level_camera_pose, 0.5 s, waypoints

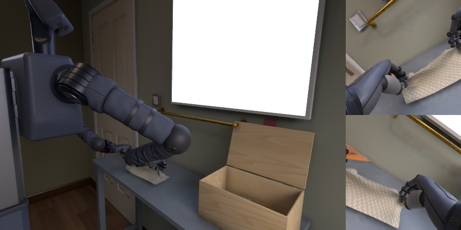R -76 436 974, 22 88 43, 60 -47 65, 0, tips 15 45 122, 20 59 126, 4 56 125, -12 52 122, -27 53 109. L -233 440 1094, 40 89 23, -60 44 -66, 0, tips 17 -44 122, 22 -58 125, 4 -58 125, -13 -53 121, -27 -55 109. Camera 506, 0 15 99, 100 -1 0
R481609494522588543560453565000t500500500i500500500m500500500r500500500l500500500 L442610523540589523440544434000t500500500i500500500m500500500r500500500l500500500

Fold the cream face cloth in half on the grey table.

R485617498524585546558449564000t502512495i500488495m500495498 L446616527543586526441549435000t500486494i499511496m500505498
